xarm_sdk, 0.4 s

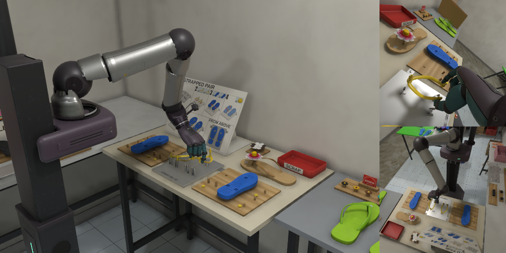R 506 -66 78, 3 1 -100, 1 -100 -1, 30, tips 15 15 124, 15 76 125, 7 44 64, -10 41 58, -21 41 53. Base. Camera -463 -1082 800, 63 68 -38, 73 -69 -3
arm.set_servo_cartesian([506.4, -66.0, 78.1, -179.6, -2.0, 0.5])
arm.set_gripper_position(264)
arm.move_thumb(14.8, 15.5, 124.3)
arm.move_index(15.2, 76.5, 125.5)
arm.move_middle(6.6, 44.1, 64.4)
arm.move_ring(-9.9, 41.5, 57.6)
arm.move_little(-21.5, 40.9, 52.7)
base.move(0.0, 0.0, 0.0)

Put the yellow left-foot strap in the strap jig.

arm.set_servo_cartesian([497.4, -42.2, 67.3, -179.9, 1.7, -0.5])
arm.set_gripper_position(135)
arm.move_thumb(15.0, 23.6, 123.8)
arm.move_index(15.9, 68.6, 124.6)
arm.move_middle(6.6, 44.2, 64.3)
arm.move_ring(-10.5, 41.2, 58.0)
arm.move_little(-21.0, 40.8, 52.7)
base.move(0.0, 0.1, 0.0)
